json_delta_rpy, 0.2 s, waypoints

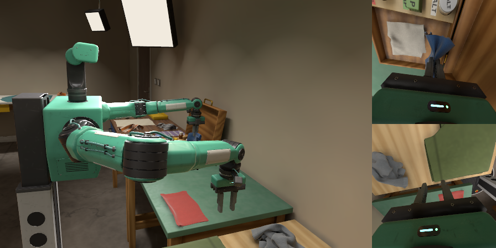R 554 -420 141, 0 1 -100, -100 -4 0, 36. L 733 448 155, 0 0 -100, 100 7 0, 5. Base. Camera 150 -1209 648, 29 93 -24, 96 -29 3

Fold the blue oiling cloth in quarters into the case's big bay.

{"right": {"position": {"x": 0.2, "y": -0.6, "z": -0.8}}, "left": {"position": {"x": -0.4, "y": -0.8, "z": 0.3}, "rotation": {"roll": 0.1, "pitch": 0.2, "yaw": 0.0}, "grip": 0.02}, "base": {"forward": 0.1, "left": 0.0, "turn_left": 0.0}}
